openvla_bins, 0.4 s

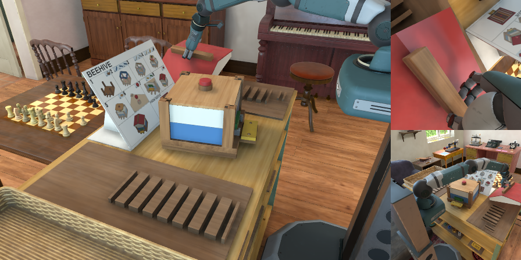R -9 -383 1421, -2 8 100, -52 85 -8, 20, tips 16 48 119, 24 82 102, 5 84 108. Base. Camera 611, 0 -85 -53

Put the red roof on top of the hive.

132 123 121 128 128 128 14 128 128 128 128 128 128 128 128 128 128 128 128
